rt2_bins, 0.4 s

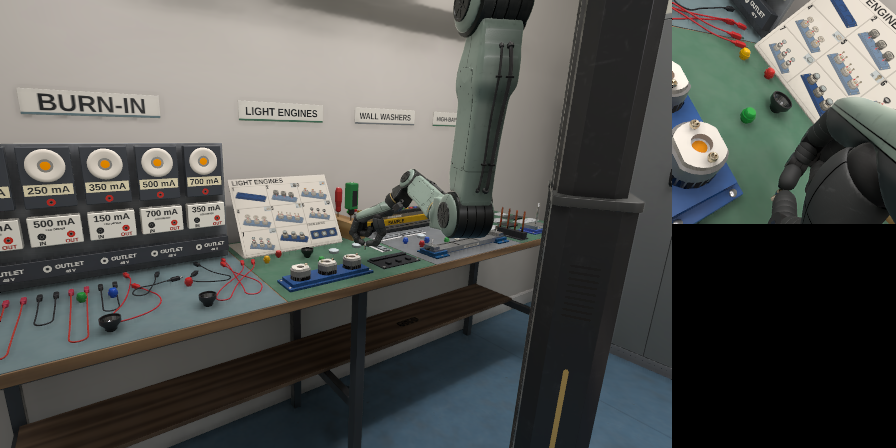R 434 -284 862, 10 -1 -99, 99 0 10, 0, tips 22 44 129, 25 66 131, 8 53 82, -13 50 72. Base. Camera -24 826 1233, 44 -86 -24, -89 -46 2

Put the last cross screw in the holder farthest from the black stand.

0 155 191 148 128 128 128 255 128 128 128 128 128 128 128 128 127 128 128 128 128 128 128
